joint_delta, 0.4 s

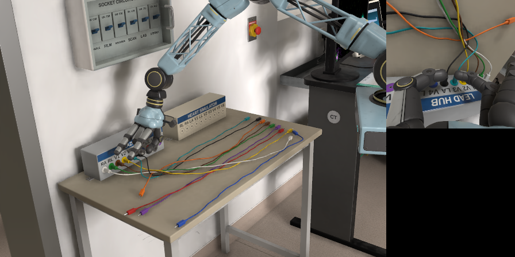R joints 15 57 18 82 -2 31 -77, 893 22 56, 20 23 -95, 27 92 28, 14, tips 0 -20 158, 30 124 157, 0 18 160, -30 123 158. Torso joints 569. Base. Camera 260 1490 799, 27 -88 -38, -96 -27 -6

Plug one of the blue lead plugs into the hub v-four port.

R474456525571450499439501t500499500i500501500m500500500r500502498 B500500500
